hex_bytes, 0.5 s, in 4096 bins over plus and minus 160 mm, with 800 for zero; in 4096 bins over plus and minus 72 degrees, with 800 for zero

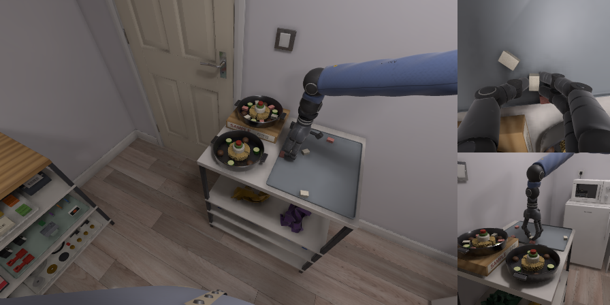R 301 707 635, 0 100 0, -62 0 -78, 17, tips 0 -20 176, 15 20 178, -15 21 178. Camera 738, 0 75 67, 100 0 0

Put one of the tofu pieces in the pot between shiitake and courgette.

5A7A715F4800800800FBE800800800800800800800800800
